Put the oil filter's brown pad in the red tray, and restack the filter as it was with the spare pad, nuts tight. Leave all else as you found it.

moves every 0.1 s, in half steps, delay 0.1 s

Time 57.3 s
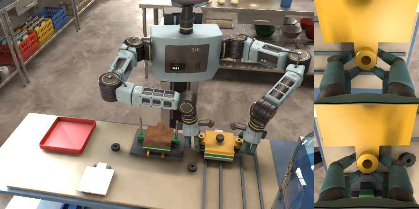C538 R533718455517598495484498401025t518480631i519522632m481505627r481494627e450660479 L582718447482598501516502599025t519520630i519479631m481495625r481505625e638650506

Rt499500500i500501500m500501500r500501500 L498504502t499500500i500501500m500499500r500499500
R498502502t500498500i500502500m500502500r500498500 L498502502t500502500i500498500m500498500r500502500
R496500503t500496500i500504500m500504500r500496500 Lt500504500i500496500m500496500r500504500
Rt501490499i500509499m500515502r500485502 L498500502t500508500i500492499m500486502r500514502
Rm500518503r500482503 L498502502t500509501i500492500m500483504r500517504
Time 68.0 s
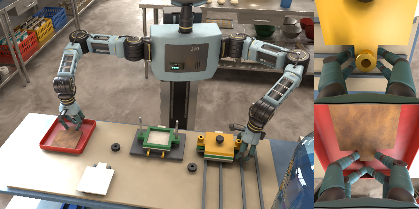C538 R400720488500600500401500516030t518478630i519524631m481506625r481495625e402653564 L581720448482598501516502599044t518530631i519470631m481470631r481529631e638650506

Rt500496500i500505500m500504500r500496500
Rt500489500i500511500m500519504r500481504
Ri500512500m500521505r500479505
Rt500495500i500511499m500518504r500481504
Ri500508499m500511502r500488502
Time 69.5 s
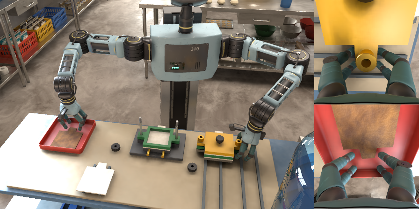C538 R400718488500600500402500518051t518466631i519533631m481533631r481467631e402653564 L581720447482598501516502599044t518530631i519470631m481470631r481529631e638650506

R520446465t500482500i500518500m500518500r500481500
R534458439t500471500i500529500m500529500r500471500
R548476409t500476500i500527500m500527500r500474500
R558490389t500485499i500517499r500483499
R564498378
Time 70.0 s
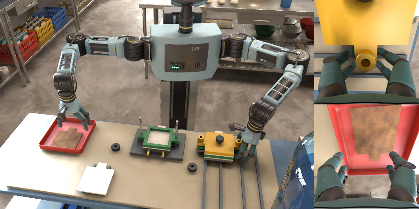C538 R406710477500600500402500518108t518437631i519562632m481562632r481439632e401652556 L581720448482598501516502599044t518530631i519470631m481470631r481529631e638650506

R568502374r500497500
R568502374
R568502374t500500501
R568502374e539502366
R568502372e551500366
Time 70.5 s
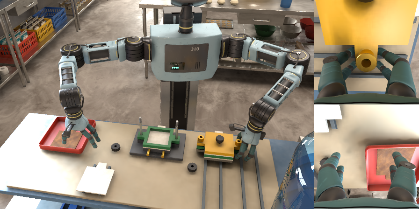C538 R419710452500600501402500518112t518433631i519565631m481566631r481434631e402653529 L581720447482598501516502599044t518530631i519470631m481470631r481529631e638650506

R568502372e563498368
R568502374e574498375
R566502376
R561500383
R550500407
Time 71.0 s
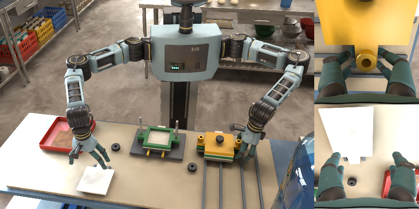C538 R432711425501600501402500518112t518434631i519566631m481566631r481434631e415653503 L581720447482598501516502599044t518530631i519470631m481470631r481529631e638650506

R535500433
R519500463
hold
hold
hold
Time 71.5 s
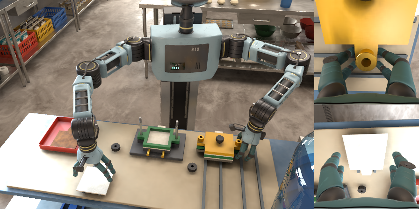C538 R438711414500600500402500518112t518434631i519566631m481566631r481434631e427653490 L581720447482598501516502599044t518530631i519470631m481470631r481529631e638650506

R500498502
hold
R500502502
R500508502500498500500
R502520500
R504530497
R504536497
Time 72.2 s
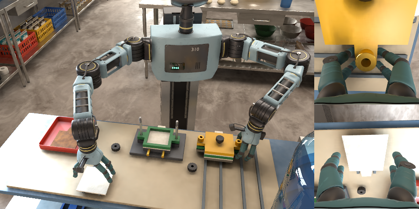C538 R438712414500600500402500517112t518434631i519566631m481566631r481434631e428654490 L581720448482598501516502599044t518530631i519470631m481470631r481529631e638650506

R502536500
R500528502
R500520502500502500500
R500512502
hold
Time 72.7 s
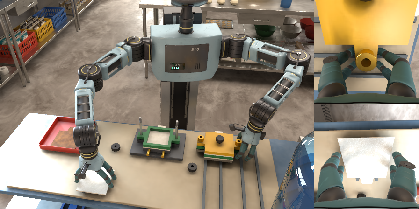C538 R438719413500600500402500517112t518434631i519566631m481566631r481434631e429657489 L581720447482598501516502599044t518530631i519470631m481470631r481529631e638650506

Rt500505500i500495500m500495500r500505500
R501498504498496500500
R501498504r500504500
Rt500505502i500490503m500491503r500508503
Rt500518504i500471505m500471505r500528505
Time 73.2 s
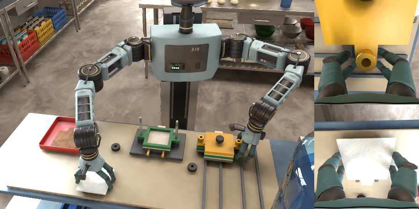C538 R438720413500600500401500517110t518437631i519563630m481564631r481437631e429657489 L581720447482598501516502599044t518530631i519470631m481470631r481529631e638650506

Rt500529504i500455502m500455503r500544503
Rt500527504i500458502m500459503r500542503
Rt500525504i500460502m500460503r500540503
Rt500524504i500461503m500462504r500538503
Rt500523504i500462503m500463504r500537503
Ri500463503r500536503
R499500504
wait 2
